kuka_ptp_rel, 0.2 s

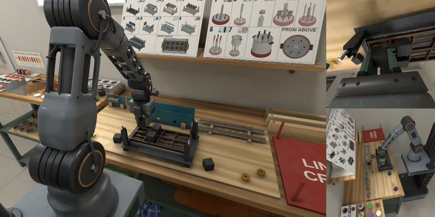R joints -3 20 121 0 39 3, 440 23 110, 0 0 -100, 1 -100 0, 33. Torso joints 534. Base. Camera -120 -298 560, 79 32 -52, 36 -93 -3

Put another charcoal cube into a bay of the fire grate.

PTP_REL {A1 0.04, A2 0.16, A3 0.02, A4 0.00, A5 -0.17, A6 -0.04}
GRIP(23.5)
